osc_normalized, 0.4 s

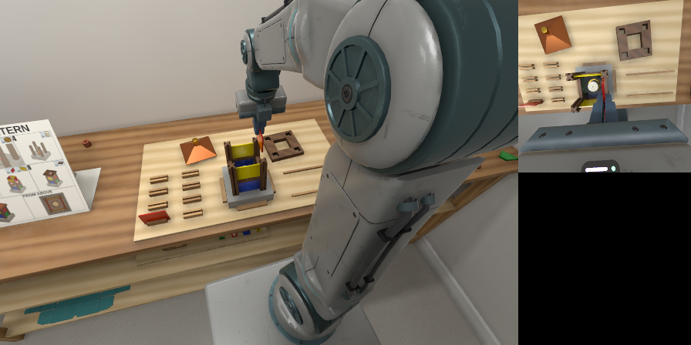R 455 -9 266, 15 -1 -99, -6 -100 0, 3. Camera -4 128 682, 60 -18 -78, -29 -96 0

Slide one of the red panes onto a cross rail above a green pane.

[-0.001, -0.009, -0.073, 0.000, 0.000, 0.000, 1.00]
